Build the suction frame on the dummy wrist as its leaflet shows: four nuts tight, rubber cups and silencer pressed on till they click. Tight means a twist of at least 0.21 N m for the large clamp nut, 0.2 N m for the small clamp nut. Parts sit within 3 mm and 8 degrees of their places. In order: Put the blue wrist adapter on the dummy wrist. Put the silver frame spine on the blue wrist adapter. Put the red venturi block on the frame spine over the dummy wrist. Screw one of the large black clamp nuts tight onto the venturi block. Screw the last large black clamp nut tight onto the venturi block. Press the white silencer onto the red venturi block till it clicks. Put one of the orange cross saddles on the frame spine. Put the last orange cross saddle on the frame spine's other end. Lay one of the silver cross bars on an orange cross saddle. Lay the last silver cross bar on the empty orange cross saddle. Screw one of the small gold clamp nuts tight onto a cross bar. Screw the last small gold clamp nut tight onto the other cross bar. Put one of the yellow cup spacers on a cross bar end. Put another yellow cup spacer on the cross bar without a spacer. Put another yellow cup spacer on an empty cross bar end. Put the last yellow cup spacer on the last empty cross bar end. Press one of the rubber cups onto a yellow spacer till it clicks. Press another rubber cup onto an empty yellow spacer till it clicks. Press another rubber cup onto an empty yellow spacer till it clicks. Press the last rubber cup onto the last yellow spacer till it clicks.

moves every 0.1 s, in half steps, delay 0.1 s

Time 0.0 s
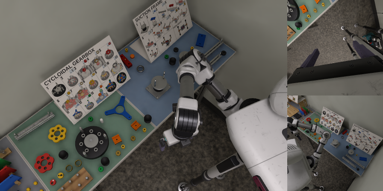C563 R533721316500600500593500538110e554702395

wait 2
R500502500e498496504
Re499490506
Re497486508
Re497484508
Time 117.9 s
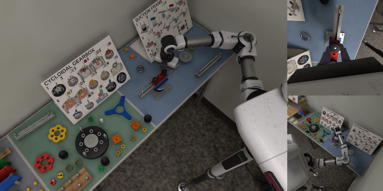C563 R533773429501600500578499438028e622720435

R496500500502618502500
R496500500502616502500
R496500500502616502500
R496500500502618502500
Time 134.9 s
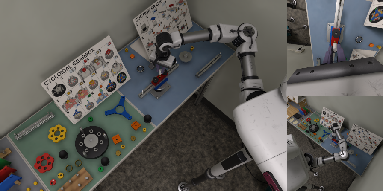C563 R526764423500600500410500543014e615707433

hold
hold
hold
R502500500
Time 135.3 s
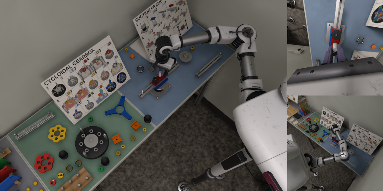C563 R526766423500600500410500543014e615707433

R502502498498500502500
R502506498
R500508500
R500510500
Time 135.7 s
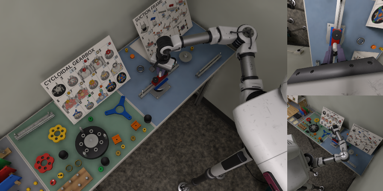C563 R527767423499600500410499543014e616708433

R500510500
R500512500
R500512500
R500514500
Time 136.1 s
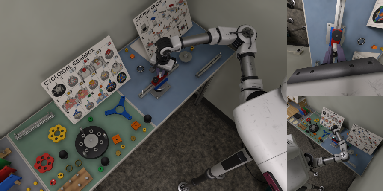C563 R527770423499600500410499543014e616709434

R500512500
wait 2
R500510500
R500514500
R500518500
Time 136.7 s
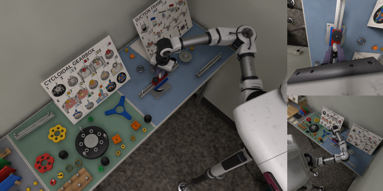C563 R527770423499600500410499543014e616709434

R500522500
hold
hold
R500512500
R500504500
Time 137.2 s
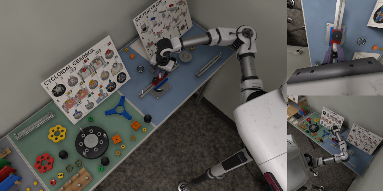C563 R527771423499600500410499543014e616709434

R500498500
R500492500
hold
hold
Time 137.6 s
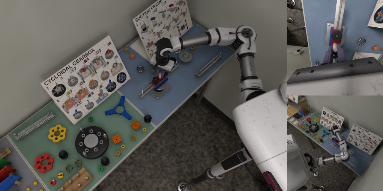C563 R527771423499600500410500543014e616709434

R500496498502500500516
R500498498502500500520
R500500500500500500500
hold
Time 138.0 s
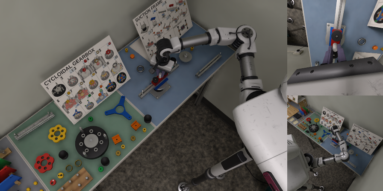C563 R527770423499600500410499543034e616709434

hold
hold
hold
R500472500
R500444496500498500500
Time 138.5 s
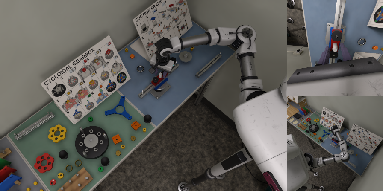C563 R527770423499600500410500543034e616708433

R498432482500488500500
R494440465500478500520
R490462451500468500500
R489486445500462500500
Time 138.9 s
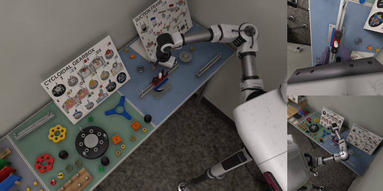C563 R526757418499600500406499533034e614703432

R487500443500460500500e472510501
R487502441500460500500
R487502441500462500500
R487502443500462500500
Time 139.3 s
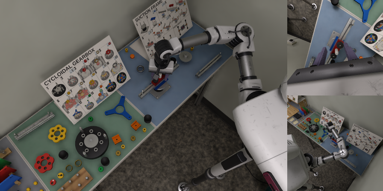C563 R523757406499600500400499505054e609704432

R483504446500460500500
R480508448500460500500
R476510451500462500500
R474512453500462500500
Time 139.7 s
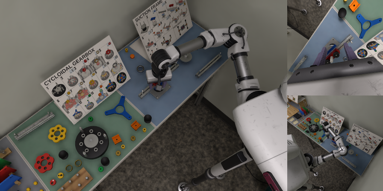C563 R519758395499600500403499477054e600705431

R474514455500460500500
R473516457500460500500
R469518457500462500500
R467518458500462500500
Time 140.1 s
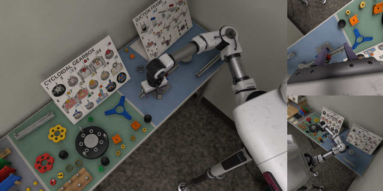C563 R514761386500600500413500451054e590707429

R467520458500460500500
R467522460500460500500
R465522462500460500500e450528486
R463522462498462500500e452526484
